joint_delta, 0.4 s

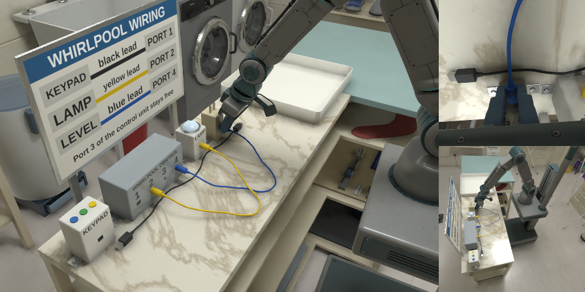R joints -12 27 -8 118 1 13 7, 581 29 48, 38 -3 -92, 6 100 -1, 14. Torso joints 484. Base. Camera 172 844 665, 37 -71 -60, -89 -46 0

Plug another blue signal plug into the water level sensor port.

R499498499504500498500518 B500500500
